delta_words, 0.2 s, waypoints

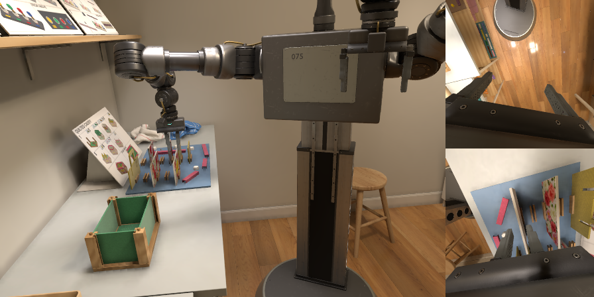R -236 431 1239, 0 100 0, -100 0 -5, 28. L 323 137 708, 0 100 0, 91 0 -41, 110. Base. Camera 576, -3 34 94, 100 8 0

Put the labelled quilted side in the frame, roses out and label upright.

R down 7 away 2 tipaway 0 L near 1 B500500500
